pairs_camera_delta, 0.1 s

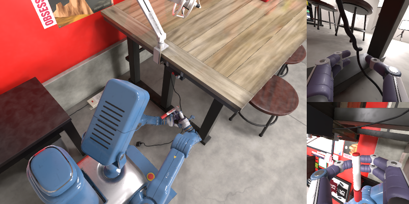R 138 37 1316, -53 -84 12, -8 19 98, 11, tips 0 -17 131, 12 11 130, -12 10 130. L 248 158 1624, 100 3 9, 5 71 -70, 35, tips 0 26 145, 12 -25 146, -12 -26 147. Camera 1491, 3 -58 -81

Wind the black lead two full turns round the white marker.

R: position x=+0 y=+0 z=+0 grip=-11 thumb thumb_x=+0 thumb_y=+24 thumb_z=-17 index index_x=+0 index_y=-18 index_z=-11 middle middle_x=+0 middle_y=-17 middle_z=-10 | L: position x=+0 y=+0 z=+0 grip=-9 thumb thumb_x=+0 thumb_y=-4 thumb_z=+0 index index_x=+0 index_y=+4 index_z=+0 middle middle_x=+0 middle_y=+6 middle_z=+0
